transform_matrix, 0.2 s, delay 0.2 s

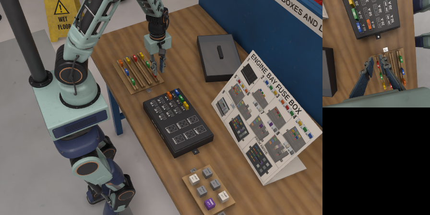R 387 76 114, 0 -1 -100, -100 -1 0, 22. Base. Camera -72 -873 1156, 28 56 -78, 89 -45 -1
matrix: 0.008 -1.000 0.000 0.387 -1.000 -0.008 -0.006 0.076 0.006 0.000 -1.000 0.114; gripper: 0.022
base: 0.000 0.000 0.000

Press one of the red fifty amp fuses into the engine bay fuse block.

matrix: 0.008 -1.000 0.003 0.391 -1.000 -0.008 0.000 0.126 0.000 -0.003 -1.000 0.094
